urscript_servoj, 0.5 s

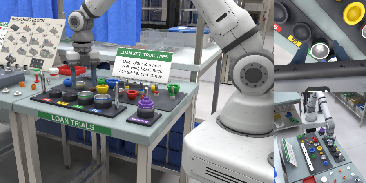R joints -13 33 97 0 50 43, 606 122 70, 1 0 -100, -51 -86 0, 60. Torso joints 421. Camera -105 752 359, 57 -76 -32, -80 -60 2
servoj([-0.2209, 0.5801, 1.6861, -0.0031, 0.8709, 0.7546])
rq_move(115)
set_torso([0.421])

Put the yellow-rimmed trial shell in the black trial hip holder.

servoj([-0.0864, 0.7739, 1.3243, -0.0028, 1.0390, 0.6195])
